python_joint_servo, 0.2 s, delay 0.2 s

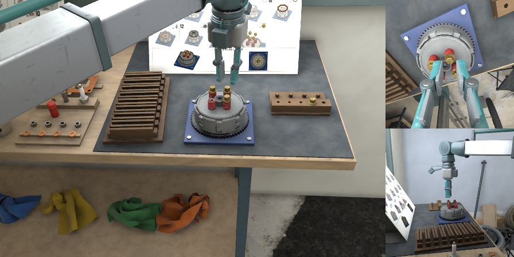R joints 40 92 179 179 0 -92 -19, 678 -523 126, 0 0 -100, -35 -94 0, 20. Torso joints 640. Base. Camera -12 -528 581, 74 10 -66, 9 -99 -5
arm.servo_j([0.693, 1.603, 0.179, 0.179, -0.003, -1.603, -0.333])
arm.gripper.move(0.020)
torso.move(0.640)
base.move(0.000, 0.000, 0.000)

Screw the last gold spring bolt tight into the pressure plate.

arm.servo_j([0.705, 1.603, 0.185, 0.185, -0.003, -1.602, -0.691])
